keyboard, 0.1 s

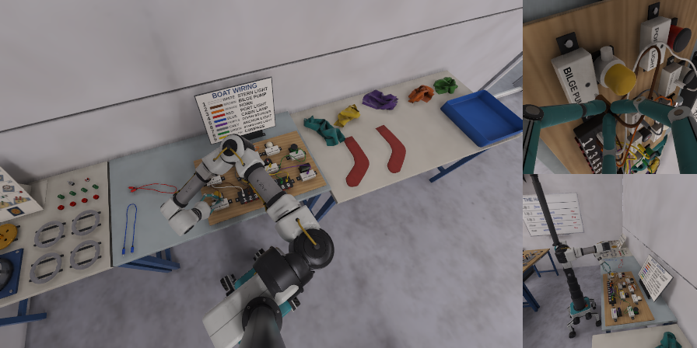R -218 1025 389, 28 73 62, 30 -68 67, 7, tips 0 -12 199, 8 3 199, -8 3 199. Base. Camera 1105, 0 89 46, 100 0 0

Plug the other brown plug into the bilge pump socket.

> a3 f4 s2 x7
